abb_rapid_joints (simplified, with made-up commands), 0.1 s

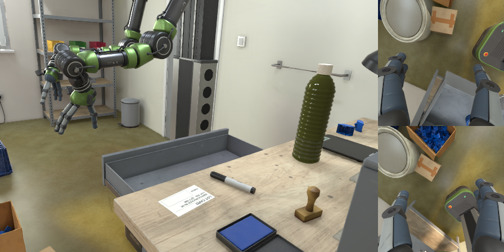R joints 8 6 85 40 -63 110, 580 -222 197, 17 1 -99, -64 -76 -12, 126, tips 0 -75 146, 12 74 147, -12 74 147. L joints 5 26 59 15 -115 13, 594 224 197, 18 -10 -98, -94 -32 -14, 126, tips 0 75 145, 12 -74 147, -12 -74 147. Torso joints 816. Camera 889 1208 550, -60 -73 -32, -78 62 6
T_ROB_R: MoveAbsJ [8.0,5.9,85.1,39.7,-63.3,110.1], v10, fine, tool0;
T_ROB_R: g_MoveTo 126.1;
T_ROB_R: Set_thumb [0.0,-74.8,145.6];
T_ROB_R: Set_index [11.5,73.6,146.8];
T_ROB_R: Set_middle [-11.5,73.6,146.8];
T_ROB_L: MoveAbsJ [5.0,26.3,59.2,14.9,-114.5,12.6], v10, fine, tool0;
T_ROB_L: g_MoveTo 126.1;
T_ROB_L: Set_thumb [0.0,75.2,145.4];
T_ROB_L: Set_index [11.5,-74.1,146.5];
T_ROB_L: Set_middle [-11.5,-74.1,146.5];
Set_torso [815.9];

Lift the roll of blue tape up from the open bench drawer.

T_ROB_R: MoveAbsJ [8.0,5.9,85.1,39.6,-63.3,110.2], v10, fine, tool0;
T_ROB_R: Set_thumb [0.0,-73.8,145.6];
T_ROB_R: Set_index [11.5,72.6,146.8];
T_ROB_R: Set_middle [-11.5,72.6,146.8];
T_ROB_L: MoveAbsJ [5.1,26.4,59.1,14.9,-114.6,12.6], v10, fine, tool0;
T_ROB_L: Set_thumb [0.0,74.2,145.4];
T_ROB_L: Set_index [11.5,-73.1,146.5];
T_ROB_L: Set_middle [-11.5,-73.1,146.5];
